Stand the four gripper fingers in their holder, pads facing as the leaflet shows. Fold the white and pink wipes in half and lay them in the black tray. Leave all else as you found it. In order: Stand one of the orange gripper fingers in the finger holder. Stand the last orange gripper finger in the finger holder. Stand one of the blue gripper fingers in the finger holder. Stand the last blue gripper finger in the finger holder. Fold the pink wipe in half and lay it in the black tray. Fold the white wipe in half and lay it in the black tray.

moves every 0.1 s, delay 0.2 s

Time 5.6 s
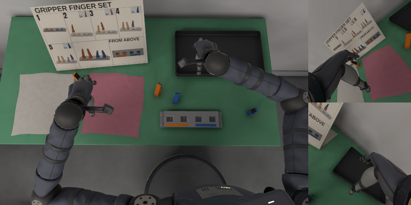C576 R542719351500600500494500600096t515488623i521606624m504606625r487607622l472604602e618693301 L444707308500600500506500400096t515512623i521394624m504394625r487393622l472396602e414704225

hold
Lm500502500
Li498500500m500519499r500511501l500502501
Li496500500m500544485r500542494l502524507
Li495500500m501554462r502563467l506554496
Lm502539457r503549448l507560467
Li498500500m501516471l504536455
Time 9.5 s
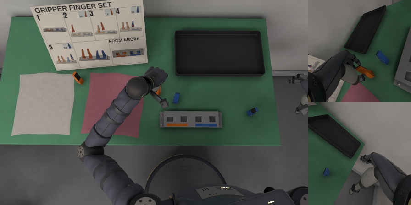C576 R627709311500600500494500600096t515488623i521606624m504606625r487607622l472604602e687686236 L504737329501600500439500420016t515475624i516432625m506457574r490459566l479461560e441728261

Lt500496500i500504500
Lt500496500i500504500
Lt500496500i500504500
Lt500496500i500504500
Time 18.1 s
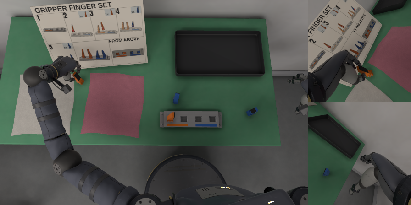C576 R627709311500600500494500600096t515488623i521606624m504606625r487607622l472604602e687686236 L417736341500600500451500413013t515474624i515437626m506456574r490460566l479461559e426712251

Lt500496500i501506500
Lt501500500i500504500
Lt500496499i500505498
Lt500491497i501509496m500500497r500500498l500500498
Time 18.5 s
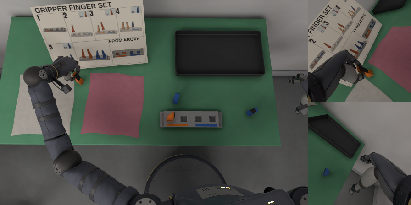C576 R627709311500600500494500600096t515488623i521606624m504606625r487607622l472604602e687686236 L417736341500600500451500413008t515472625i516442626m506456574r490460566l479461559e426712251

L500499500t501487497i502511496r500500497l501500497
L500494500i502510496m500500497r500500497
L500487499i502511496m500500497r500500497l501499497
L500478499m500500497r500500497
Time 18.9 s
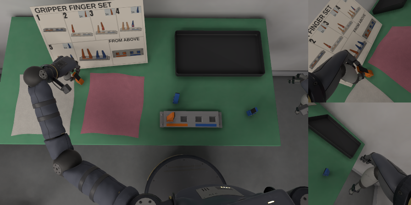C576 R627709311500600500494500600096t515488623i521606624m504606625r487607622l472604602e687686236 L417735341500600500451500413006t515471624i516443626m506456571r490460563l479461557e426712251

L500473500m500500497r500500497l500500498
L500481500m500500497r500500497l500500498
hold
Lm500500497r500499498l500499498
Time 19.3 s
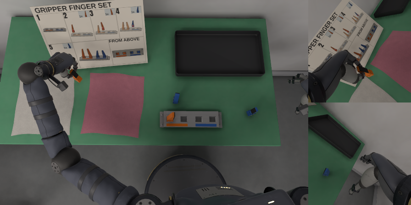C576 R628709311500600500494500600096t515488623i521606624m504606625r487607622l472604602e687686236 L417726341500600500451500413007t515471624i516443625m506456567r491460560l479460554e425708253

hold
L502498499500501500500
L510491496500507500500m500499498r499499499l500499499
L520483493500514500500
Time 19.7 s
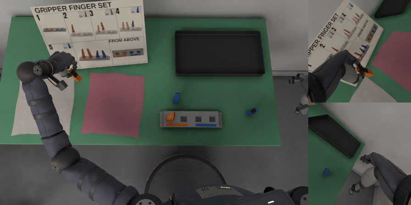C576 R627709311500600500494500600096t515488623i521606624m504606625r487607622l472604602e687686236 L418726341500600500449500414007t515471624i516443625m507456564r491459558l479459552e425708253

L531474488500521500500
L538468485500526500500t502488497r500499499
L541466483500529500500
L543467483500529500500e502482511
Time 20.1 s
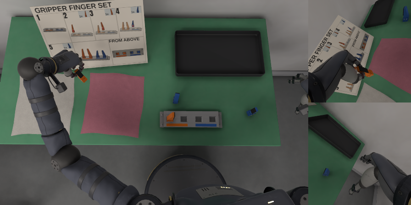C576 R627709311500600500494500600096t515488623i521606624m504606625r487607622l472604602e687686236 L429716336500600501427500431007t515471624i516443625m507455563r490459557l478458551e426706256

L545472483500529500500e499479506
L546479481499529500500e499480505
L548487480499529500500e500485504
L551493480499529499500e501487504
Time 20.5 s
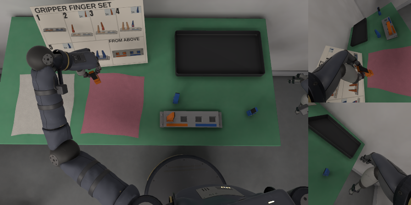C576 R627709311500600500494500600096t515488623i521606624m504606625r487607622l472604602e687686236 L449704329499600501405499469007t515471624i516443625m507455563r490458556l478458551e427698259

L553498480500529499500e502486506
L553500479500529499500e504487508
L553500478499529499500e510491515
L553500479499529499500e514492519
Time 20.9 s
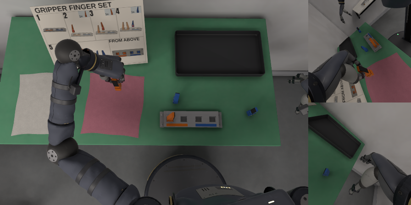C576 R627709311500600500494500600096t515488623i521606624m504606625r487607622l472604602e687686236 L471702320499600502401499512007t515471624i516443625m507455563r490458556l478458551e428692262

L554501479500529499500e516491520
L554501479500529499500e520490523
L553501479500529500500e523489524
L552502479500529500500e528489527
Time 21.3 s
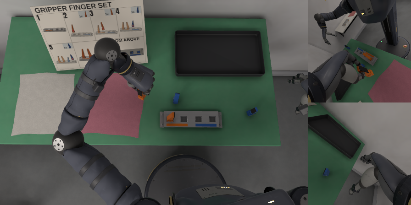C576 R627709311500600500494500600096t515488623i521606624m504606625r487607622l472604602e687686236 L494702311500600501415500553007t515471624i516443625m507455563r490458556l478458551e435689270

L552504479499529500500e533493528
L551507480499528500500e536490526
L547512482500528499500e537492524
L540521484500528499500e535495520
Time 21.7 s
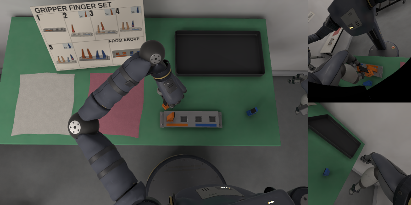C576 R627709311500600500494500600096t515488623i521606624m504606625r487607622l472604602e687686236 L517704302500600501446499584007t515471624i516443625m507455563r490458556l478458551e449684282

L527536489500528499500e527499514
L515547494500525499500e519503509
L506545498500520499500e511503505
L501535500500514500500e507502503
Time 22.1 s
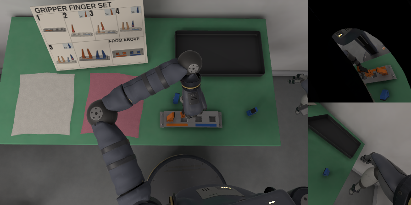C576 R628710311500600500494500600096t515488623i521606624m504606625r487607622l472604602e687686236 L530722297501600500488500599007t515471624i516443625m507455563r490458556l478458551e461684289

L499518500500507500500
L499506499
hold
hold
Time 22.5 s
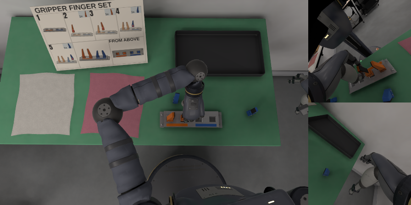C576 R628709311500600500494500600096t515488623i521606624m504606625r487607622l472604602e687686236 L530729297501600500498500600007t515471624i516443625m507455563r490458556l478458551e463685289

L501500500501500500500
L502502500501501500500
L502504500
L501505500
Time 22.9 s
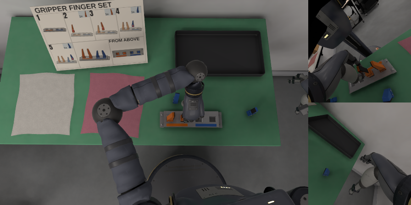C576 R627709311500600500494500600096t515488623i521606624m504606625r487607622l472604602e687686236 L531729297501600501498499600007t515471624i516443625m507455563r490458556l478458551e463685290

L500505500
L499506500
L499507500
L500507500
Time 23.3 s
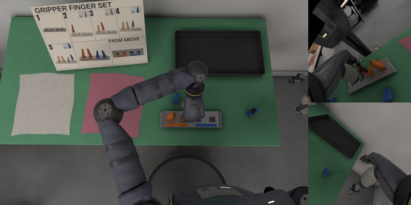C576 R627709311500600500494500600096t515488623i521606624m504606625r487607622l472604602e687686236 L531732297501600501499499600007t515471624i516443625m507455563r490458556l478458551e463686290

L500506500
L500506500
L500504500
hold
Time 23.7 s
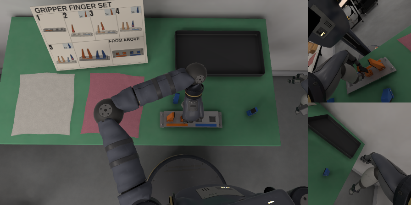C576 R628709311500600500494500600096t515488623i521606624m504606625r487607622l472604602e687686236 L531734297501600501499499600007t515471624i516443625m507455563r490458556l478458551e463688290

L500501500
hold
Lt502491498i501508498r500499500
Lt500497499i500503499
L500500500t500501500i500499500r500501500
Lt500502500i500498500r500501500
L500497500t500503500i500497500
L500486500500497499500t500504500i499496500
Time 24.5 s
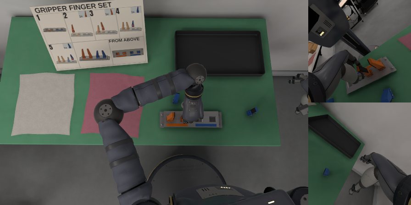C576 R627709311500600500494500600096t515488623i521606624m504606625r487607622l472604602e687686236 L531735297501600501499499600010t515472624i516441626m507455563r490459556l478458551e463688290

L500475501500493500500t500511500i499486500m500501505r500501504l500501501
L498469505500486500500t500516500i499480500m500501504l501502505e491484496
L496471510500479500500t500511500m500501507r500501507l500501504e486483493
L495483516500475500500t500504500m500500506l500501502e486489493
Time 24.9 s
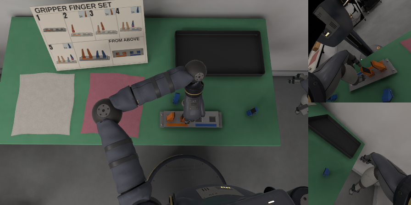C576 R628709311500600500494500600096t515488623i521606624m504606625r487607622l472604602e687686236 L530724298501600502483499599032t515486624i515423626m507456567r490460560l479460554e461684289

L494495519499474500500m500500506r500500504l500500502
L494499521499474500500
L493501520500473500500r500500502l500500502
L493502520500473500500l500500502
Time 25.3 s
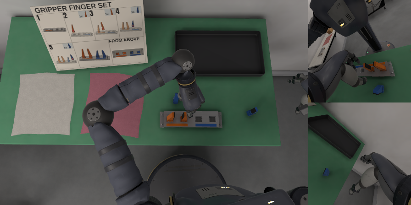C576 R627709311500600500494500600096t515488623i521606624m504606625r487607622l472604602e687686236 L528721305501600501451500587035t515487624i515419626m507456573r490460565l478460557e455681286

L494503519500474500500e484498490
L495506517500474500500
L495509516500473500500l501501501
L496513514500473500500
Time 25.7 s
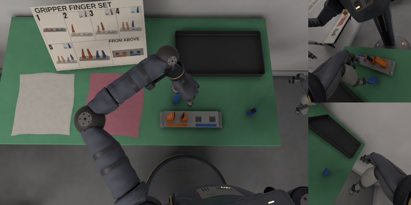C576 R627709311500600500494500600096t515488623i521606624m504606625r487607622l472604602e687686236 L526722314500600501420500561035t515487624i515419626m507456574r490460566l478460559e449681282

L496515512500475500500
L497514509500479500500e486501489
L498510507501484500500
L499505503501491500500
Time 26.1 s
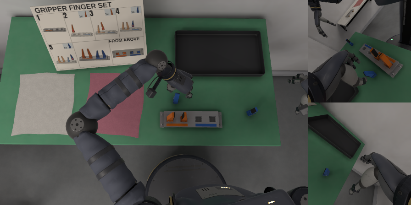C576 R627709311500600500494500600096t515488623i521606624m504606625r487607622l472604602e687686236 L524729319500600500404500527035t515487624i515419626m507456574r490460566l479461559e443683278

hold
L500500500
hold
L500501500t500496500i500504500
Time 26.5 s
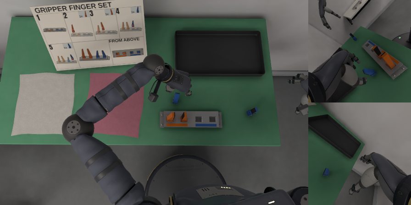C576 R627709311500600500494500600096t515488623i521606624m504606625r487607622l472604602e687686236 L524730320500600501402500519035t515487624i515419626m507456574r490460566l479461559e441683276

L501506500500498500500t500495500i500505500
L501511500500496500500t500495500i500505500
L500516500500495499500t500496500i500506500
L500519500500495499500t500496500i500506500
L500518499t500496500i500506500
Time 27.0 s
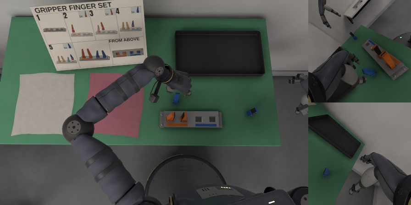C576 R628709311500600500494500600096t515488623i521606624m504606625r487607622l472604602e687686236 L524733320500600501401500516027t515483624i515424626m507456574r490460566l479461559e441685276

L500515500t500496500i500507500
L501513500t500496500i500507500
L501509500t500496500i501507500
L500505500t500495500i501507500
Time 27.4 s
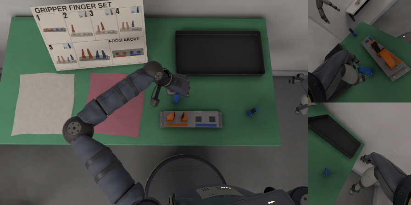C576 R627709311500600500494500600096t515488623i521606624m504606625r487607622l472604602e687686236 L524741320501600500401501512019t515478624i515432626m507456574r490460566l479461559e440689276

Lt500495500i501507500
Lt500495500i501507500
Lt500495500i501507500
Lt500497499i500504498
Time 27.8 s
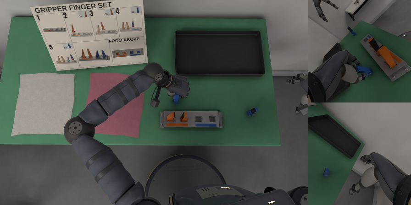C576 R627709311500600500494500600096t515488623i521606624m504606625r487607622l472604602e687686236 L524743320501600500401500512009t515472625i516441626m507456574r490460566l479461559e440690276

Lt500493498i501508497m500500499r500499498l500500499
Lt501488496i502511495m500500497r500500497l500500497
Lt501487497i502511496
Lt501487497i502513496m500500497r500500497l501500497
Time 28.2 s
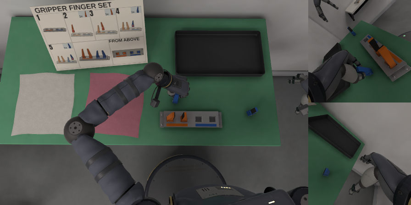C576 R627709311500600500494500600096t515488623i521606624m504606625r487607622l472604602e687686236 L524743320501600500401500512007t515472625i516443626m507456573r490460565l479461559e440690276

L500498500m500500497r500500497
L500494500m500500497r500500497l501499498
L500487500m500500497r500500497l500500498e499490500
L500478500
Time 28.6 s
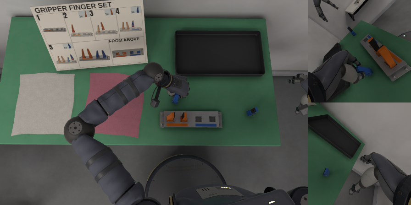C576 R627709311500600500494500600096t515488623i521606624m504606625r487607622l472604602e687686236 L524742320501600500401500512006t515471624i516443626m507456569r491460561l479461555e440689276

L500473500m500500497r499500497l500500498
L500481500
Lt502488497m500500497r500499498l500499499
hold
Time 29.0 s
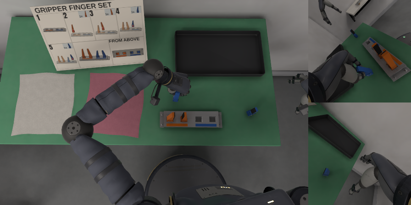C576 R628709311500600500494500600096t515488623i521606624m504606625r487607622l472604602e687687236 L524733320501600501401500512007t515471624i516443626m507456566r490460558l479461553e440685276

hold
L504498495500507500500m500499499r499499499l500499499
L509496491500515500500
L514494487499523500500
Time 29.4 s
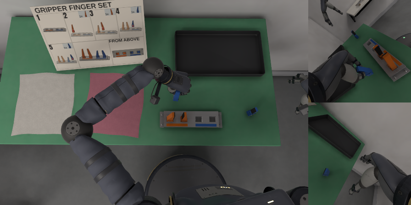C576 R627709311500600500494500600096t515488623i521606624m504606625r487607622l472604602e687687236 L524732320501600500401500513007t515471625i517443626m507456563r490459557l479460552e441685276

L517494484499528500500r500498499l500499500e523499517
L519495482500530500500e525498517
L519497482500531500500e527501517
L519499481499531500500e529501516
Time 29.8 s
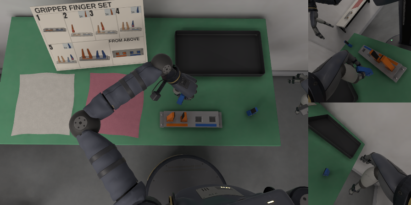C576 R627709311500600500494500600096t515488623i521606624m504606625r487607622l472604602e687686236 L531730314501600500412501548007t515471625i517443626m507455563r490458556l478458551e450685283

L519499482499530500500
L519500482499531501500
L520500481499531501500
L520500481500530500500e536500512
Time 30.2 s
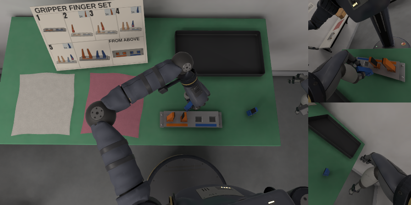C576 R627709311500600500494500600096t515488623i521606624m504606625r487607622l472604602e687686236 L539729306500600499443501582007t515471625i517443626m507455563r490457556l478458551e463685290

L518502482500529500500e532499509
L513510486500522500500e525502506
L509517491500514500500
L504513496500507500500
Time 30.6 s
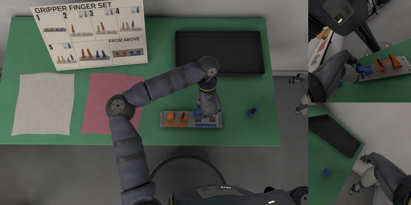C576 R628709311500600500494500600096t515488623i521606624m504606625r487607622l472604602e687686236 L547730298499600498484501599007t515471625i517443626m507455563r490457556l478458551e477686294

hold
hold
L500500500
hold
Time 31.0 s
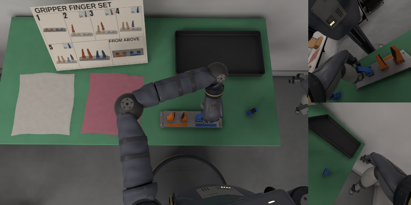C576 R627709311500600500494500600096t515488623i521606624m504606625r487607622l472604602e687686236 L549735296499600498493501600007t515471625i517443626m507455563r490457556l478458551e479688294

L501502500500501500500
L501503500500503500500
L501504500
L500505500
L500506500
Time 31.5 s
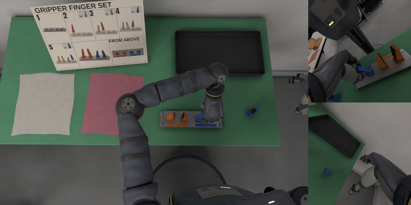C576 R628709311500600500494500600096t515488623i521606624m504606625r487607622l472604602e687686236 L549736297499600498496502600007t515471625i517443626m507455563r490457556l478458551e480688294

L499506500
L500506500
L500507500t503487496
L500507500
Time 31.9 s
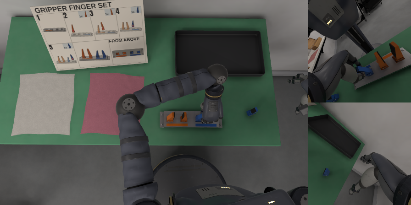C576 R627709311500600500494500600096t515488623i521606624m504606625r487607622l472604602e687686236 L549739297499600498496502600007t515471625i517443626m507455563r490457556l478458551e480690294

L500507500
hold
hold
hold
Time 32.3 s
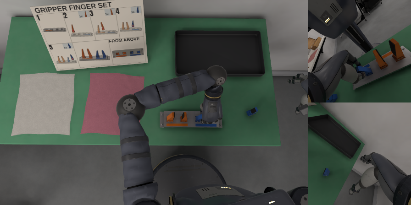C576 R628709311500600500494500600096t515488623i521606624m504606625r487607622l472604602e687686236 L549741296499600498496501600007t516471624i517443626m507455563r490457556l478458551e480691294

Lt501491498i501510497
L499501500t500497499i500503499
L499500500t500501500i500499500
L499497501t500502500i500498500
L500485501t501503500i500497500
L503471500500499499500t501504500i500496500e500483501
L516462501500497496500t500511500i499485499m500501505r500502504l501502503e506478501
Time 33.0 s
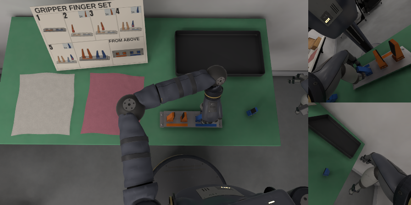C576 R627709311500600500494500600096t515488623i521606624m504606625r487607622l472604602e687686236 L549738297499600498496502600011t516474624i516441626m507455563r490457556l478458551e480690294

L531460504501494492500t499518500i499479499m500501504r500501504l500501503
L546470507501492490500t499512500m500501507r500502507l500502505
L555484508502492489500t500504500m499500506l500501503
L560495508502492489500t500499500i500498500m499500506r500500503e536500501
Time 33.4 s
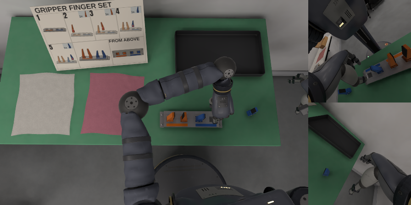C576 R627709311500600500494500600096t515488623i521606624m504606625r487607622l472604602e687686236 L562723298509600500488501599036t515489624i515421626m507456568r490459561l478460555e487683295

L561502508503491488500r500500502l501500502e535493500
L560510508504491488500m500500502r500500502e532498498
L556517508504491488500e529510497
L545521506503493490500r500500501l500500502e523515497
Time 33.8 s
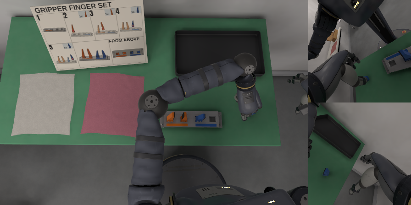C576 R628709311500600500494500600096t515488623i521606624m504606625r487607622l472604602e687685236 L589723302525597506476501597036t515488624i515419625m506456574r490460565l479461558e502682295

L532519505503495492500
L516512503
L505504500501499498500
hold
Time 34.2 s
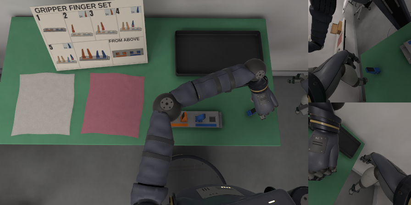C576 R628709311500600500494500600096t515488623i521606624m504606625r487607622l472604602e687686236 L604730305535593511468500595036t515488624i515419625m506456574r490460566l478461560e510687294

hold
L500506500t500496500i500504500
L501512500501499500500t500495500i500505500
L502517499t500495500i500505500
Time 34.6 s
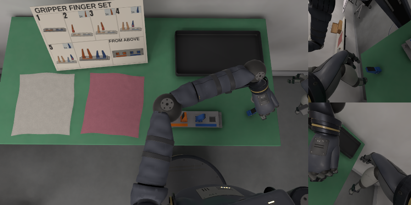C576 R627709311500600500494500600096t515488623i521606624m504606625r487607622l472604602e687686236 L604731304535593512468500595035t515487624i515420626m506456574r490460566l478461560e510688294

L501519499t500496500i500505500
L501519499t500496500i500505500
L500516500t500496500i500505500
L500512500t500496500i500505500e499505499
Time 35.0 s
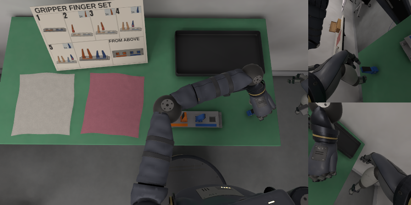C576 R628709311500600500494500600096t515488623i521606624m504606625r487607622l472604602e687686236 L604739304535593513467500594026t516482624i515426626m506456574r490460566l478461560e510693294

L500509500t500496500i500505500e498502499
L500505500t500496500i500505500e498501499
Lt500496500i500506500
Lt500495500i500506500
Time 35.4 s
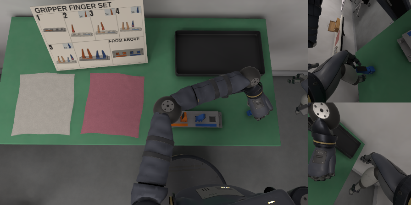C576 R628709311500600500494500600096t515488623i521606624m504606625r487607622l472604602e687686236 L605743304535593513467500594018t516477624i516432626m506456574r490460566l478461560e511694294

Lt499495500i500506500
Lt499495500i500506500
Lt499495500i500506500
Lt500498500i501507500
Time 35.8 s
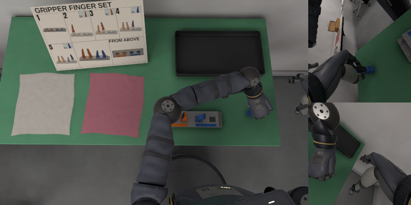C576 R628709311500600500494500600096t515488623i521606624m504606625r487607622l472604602e687686236 L605743304535593513467500594009t515471625i516439626m506456574r490460566l478461560e511694294

Lt501496499i501505498
Lt501491497i501508496m500500498r500500498l501500498
L500499500t501486496i502511495m500500497r500500497
L500494500t501487496m500500497r500500497l501500497
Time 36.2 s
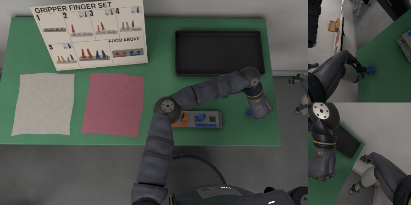C576 R628709311500600500494500600096t515488623i521606624m504606625r487607622l472604602e687686236 L605743304535593513467500594007t515471625i516442626m506456574r490460565l479461559e510694294

L500487500t501489497m500500497r500500497
L500478500m500500497r500500497l501500498
L499474500m500500497r500500497l500500498
L499482499
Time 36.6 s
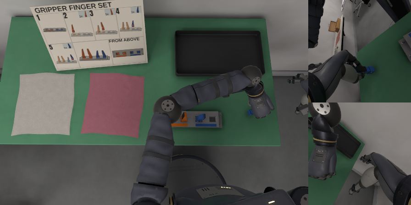C576 R628709311500600500494500600096t515488623i521606624m504606625r487607622l472604602e687686236 L605737304535593513467500594006t515470624i516442625m506456570r490460561l479461556e511692294

Lm500500497r500499497l500500498
L500499500
Lm500500497r500499498l500499498
L499498499
